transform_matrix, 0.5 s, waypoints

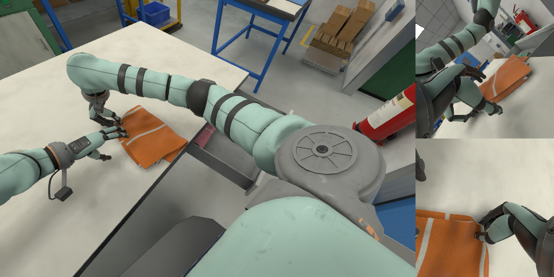R 578 -114 817, -27 -43 -86, 55 66 -51, 11, tips 13 25 104, 17 50 105, 3 47 105. L 471 -73 851, 7 -52 -85, -11 84 -53, 70, tips 13 2 104, 18 -81 105, 3 -80 105. Base. Head -43 49. Camera 143 -52 1307, 34 -45 -83, -67 -73 12
right matrix: -0.789 0.552 -0.271 0.578 0.612 0.664 -0.430 -0.114 -0.057 -0.505 -0.861 0.817; gripper: 0.011; thumb: 0.013 0.025 0.104; index: 0.017 0.050 0.105; middle: 0.003 0.047 0.105
left matrix: -0.992 -0.105 0.068 0.471 -0.125 0.843 -0.523 -0.073 -0.002 -0.527 -0.850 0.851; gripper: 0.070; thumb: 0.013 0.002 0.104; index: 0.018 -0.081 0.105; middle: 0.003 -0.080 0.105
base: 0.000 0.000 0.000
head: -0.751 0.851

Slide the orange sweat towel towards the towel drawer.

right matrix: -0.789 0.551 -0.272 0.577 0.612 0.666 -0.427 -0.115 -0.054 -0.503 -0.862 0.820; gripper: 0.000; thumb: 0.012 0.033 0.105; index: 0.018 0.041 0.106; middle: 0.003 0.037 0.105
left matrix: -0.992 -0.105 0.068 0.471 -0.125 0.844 -0.522 -0.073 -0.003 -0.526 -0.850 0.851; gripper: 0.069; index: 0.018 -0.080 0.105
head: -0.749 0.851
